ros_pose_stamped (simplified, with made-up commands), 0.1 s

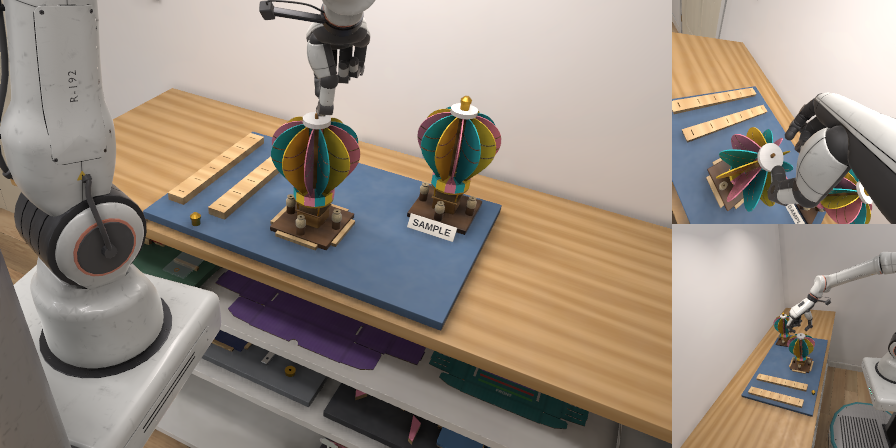R 556 -136 1141, 0 0 -100, 93 36 0, 32, tips 22 29 160, 22 104 161, 9 62 105, -14 58 90, -31 57 82. Base. Camera -405 -441 1613, 78 21 -59, 30 -95 5
pose: {position: {x: 0.5558, y: -0.1362, z: 1.1414}, orientation: {x: 0.567, y: 0.824, z: 0.000, w: 0.001}}
gripper: {position: 0.0324}
thumb: {thumb_x: 0.0217, thumb_y: 0.0294, thumb_z: 0.1602}
index: {index_x: 0.0224, index_y: 0.1041, index_z: 0.1614}
middle: {middle_x: 0.0090, middle_y: 0.0619, middle_z: 0.1046}
ring: {ring_x: -0.0142, ring_y: 0.0583, ring_z: 0.0895}
little: {little_x: -0.0314, little_y: 0.0571, little_z: 0.0819}
base: {forward: 0.0000, left: 0.0000, turn_left: 0.000}

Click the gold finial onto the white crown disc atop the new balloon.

pose: {position: {x: 0.5557, y: -0.1366, z: 1.1429}, orientation: {x: 0.567, y: 0.823, z: -0.001, w: 0.001}}
gripper: {position: 0.0329}
thumb: {thumb_x: 0.0220, thumb_y: 0.0292, thumb_z: 0.1596}
index: {index_x: 0.0223, index_y: 0.1043, index_z: 0.1614}
middle: {middle_x: 0.0090, middle_y: 0.0619, middle_z: 0.1048}
ring: {ring_x: -0.0142, ring_y: 0.0584, ring_z: 0.0917}
little: {little_x: -0.0308, little_y: 0.0567, little_z: 0.0827}
base: {forward: -0.0001, left: -0.0002, turn_left: 0.000}
